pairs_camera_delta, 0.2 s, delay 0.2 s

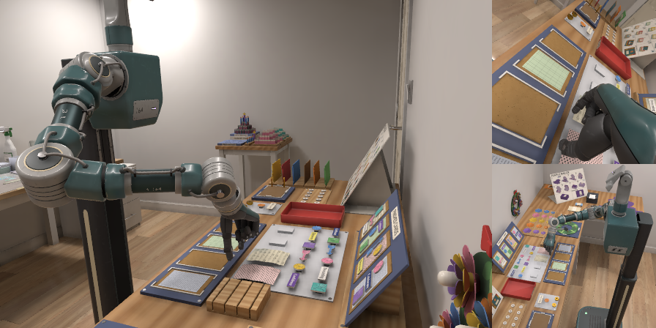R -25 207 846, 2 99 16, 41 -15 90, 31, tips 15 15 125, 15 78 125, 6 44 74, -10 40 66, -21 39 59. Base. Camera 420, -4 -98 -21

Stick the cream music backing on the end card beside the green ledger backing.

position x=+79 y=-7 z=+41 rotation rx=-5.5 ry=-3.0 rz=+1.8 grip=-1 thumb thumb_x=+1 thumb_y=+0 thumb_z=+0 index index_x=+0 index_y=+0 index_z=+0 middle middle_x=+0 middle_y=+0 middle_z=+0 ring ring_x=+0 ring_y=+0 ring_z=-1 little little_x=+0 little_y=+0 little_z=+0 | base forward=+0 left=+0 turn_left=+0.0
